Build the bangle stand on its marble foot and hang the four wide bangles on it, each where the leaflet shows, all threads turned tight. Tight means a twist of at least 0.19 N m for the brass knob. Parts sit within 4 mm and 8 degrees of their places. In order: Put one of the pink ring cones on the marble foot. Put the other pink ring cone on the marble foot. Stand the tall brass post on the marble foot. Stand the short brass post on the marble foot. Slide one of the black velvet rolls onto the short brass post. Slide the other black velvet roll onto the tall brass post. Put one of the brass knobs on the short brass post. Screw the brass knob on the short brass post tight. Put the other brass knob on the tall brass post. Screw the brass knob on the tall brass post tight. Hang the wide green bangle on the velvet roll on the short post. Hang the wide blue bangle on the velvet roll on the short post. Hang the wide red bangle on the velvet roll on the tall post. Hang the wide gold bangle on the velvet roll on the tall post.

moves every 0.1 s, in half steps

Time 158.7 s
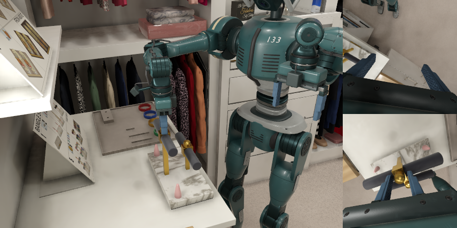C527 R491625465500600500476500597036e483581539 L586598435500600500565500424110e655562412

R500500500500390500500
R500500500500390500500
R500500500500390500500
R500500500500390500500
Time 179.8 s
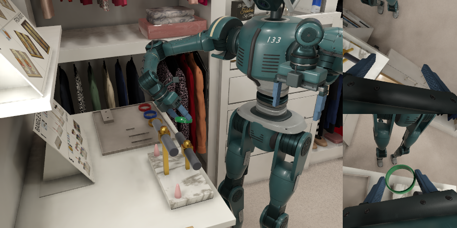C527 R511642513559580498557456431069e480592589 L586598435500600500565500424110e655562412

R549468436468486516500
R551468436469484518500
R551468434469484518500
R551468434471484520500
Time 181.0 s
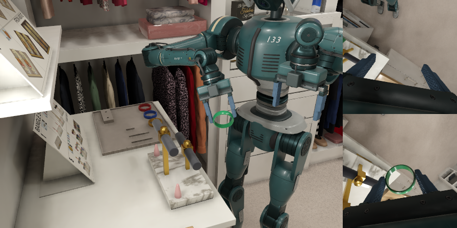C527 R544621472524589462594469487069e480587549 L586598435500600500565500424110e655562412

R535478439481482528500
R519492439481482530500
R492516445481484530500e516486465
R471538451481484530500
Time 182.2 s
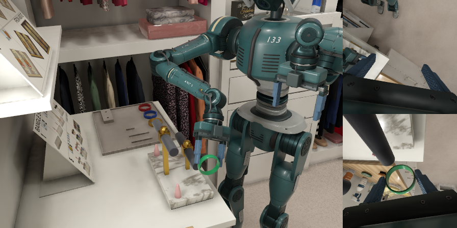C527 R525646439482575436589540522069e488589531 L586598435500600500565500424110e655562412

R460542483495492525500
R470528503497494517500
R481514516498498509500
R489504518
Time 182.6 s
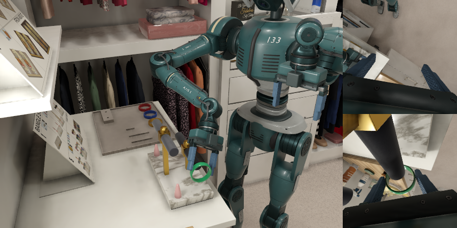C527 R519651440477571434583550524069e488592532 L586598435500600500565500424110e655562412

R496500511
hold
hold
R499500506
R497500515
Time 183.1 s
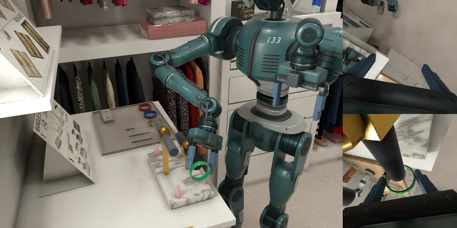C527 R519651441476571434583550524069e488592534 L586598435500600500565500424110e655562412

R493502526
R488502537
R488502545
R487502549e483492540
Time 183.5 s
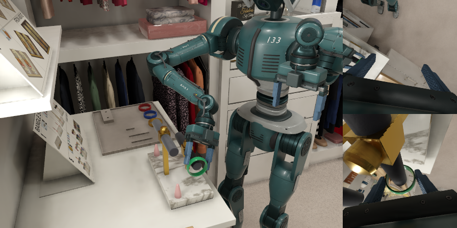C527 R517652448476571434584550524069e484592540 L586598435500600500565500424110e655562412

R486504547
R489506539
R495512525
R496512513
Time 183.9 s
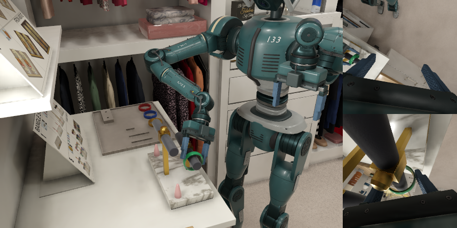C527 R514653456476571434584550523069e482592548 L586598435500600500565500424110e655562412

R499512506
R498508502
hold
hold
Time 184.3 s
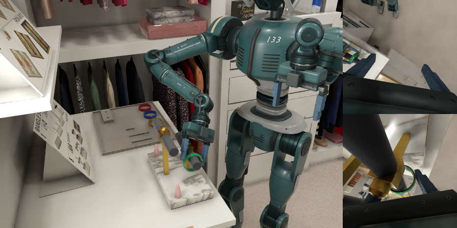C527 R514655457476571434584550524069e482593548 L586598435500600500565500424110e655562412

hold
R500500500500500500512
hold
hold
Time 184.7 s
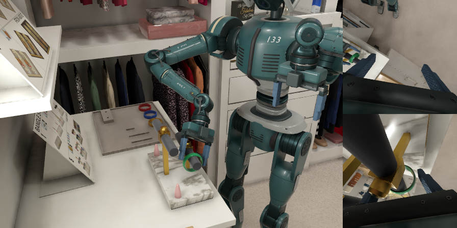C527 R514655457476571434584550524081e482593548 L586598435500600500565500424110e655562412

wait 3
R503492508
R507480515
R509464529
R513454540502500500503
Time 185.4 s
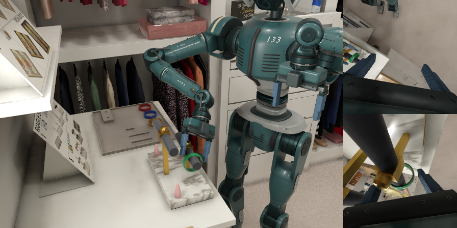C527 R515651460476571434584550524081e481591551 L586598435500600500565500424110e655562412

R517448546
R517446548504502497500e488464525
R513448548511506494500e489452518
R507452548520508488500
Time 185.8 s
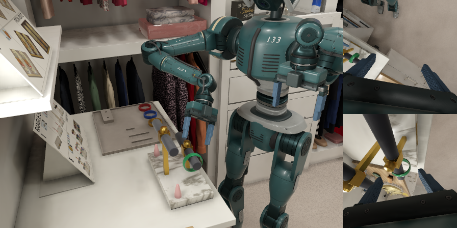C527 R519639471477574437585547524084e478583556 L586598435500600500565500424110e655562412

R500456547528512485500
R493462548532514484500
R478480557532514484500
R460500570530514484500
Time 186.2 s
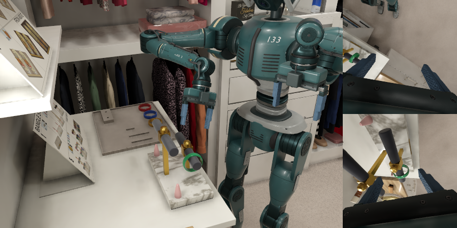C527 R517632482481588456592532524084e477574560 L586598435500600500565500424110e655562412

R445518585528514487500
R438526593526512487500
R442530596524512489500e506500590
R447530601527514491500e510498586
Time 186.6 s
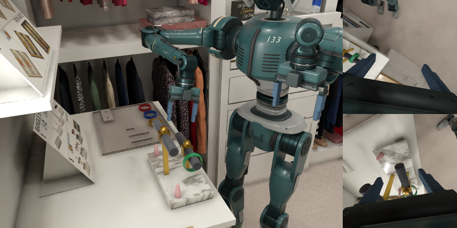C527 R505637501487596475596519520084e477573580 L586598435500600500565500424110e655562412

R454530604527514491500e515502583
R461530607527512491500e519504580
R465530610527512491500e524504575
R472528611527514493500
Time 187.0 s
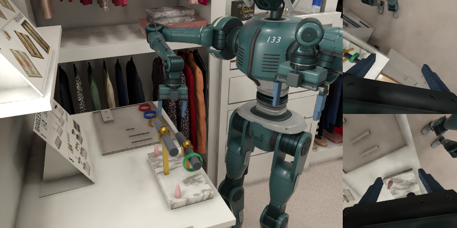C527 R496643524492600495599509514084e481574597 L586598435500600500565500424110e655562412

R478528612527514493500
R483530615529514493500
R476530612531514494500
R467530606531516494500
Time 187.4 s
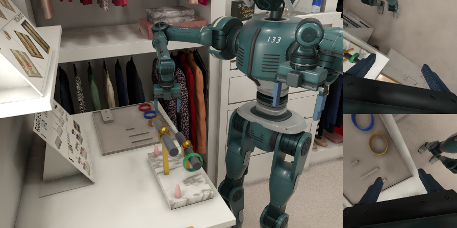C527 R491650548498599516600501504084e487576611 L586598435500600500565500424110e655562412

R456532602531516494500
R447532599534514496500
R443530598534514498500
R443530598534514498500
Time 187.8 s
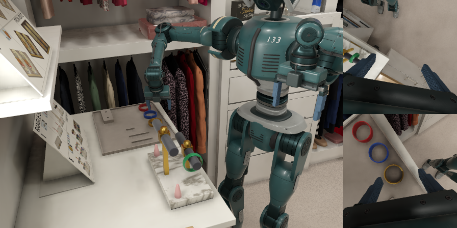C527 R480656569505592539600498493084e491578616 L586598435500600500565500424110e655562412

R444530596534514498500e495502493
R447526587532512498500e489500484
R455518567524510500500
R473512544516506501500
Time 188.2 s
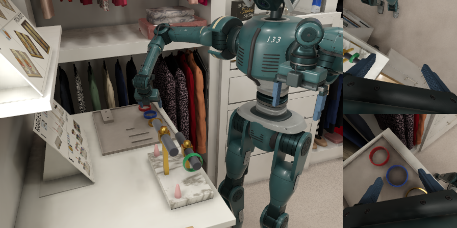C527 R469662587511581557599498483084e490578614 L586598435500600500565500424110e655562412

R486506521
R495502505502500502500
hold
hold
hold
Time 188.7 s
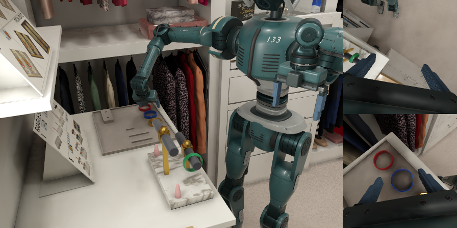C527 R468663590511579560598500482084e489579614 L586598435500600500565500424110e655562412

R500508500
R500518500
R498532500
R498540498
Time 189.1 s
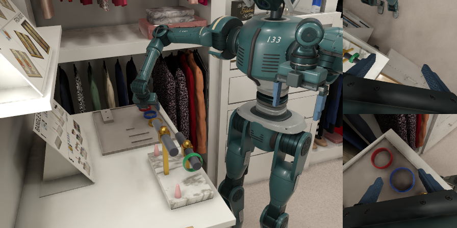C527 R467668590511579560598500482084e488580612 L586598435500600500565500424110e655562412

R500542500
R500538500
R500528500
R500516500
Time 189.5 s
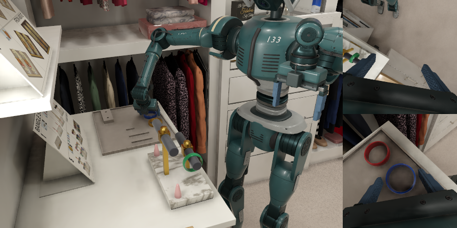C527 R467675590512579560598500482084e486582608 L586598435500600500565500424110e655562412

R500508500
hold
hold
R500500498500500500460
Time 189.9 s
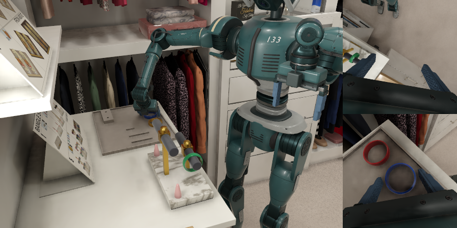C527 R467675590511579560598500482084e486583608 L586598435500600500565500424110e655562412

R500500498500500500460
R500500500500500500460
R500500500500500500460
R500500500500500500490
R500500500500500500490
R500500500500500500490
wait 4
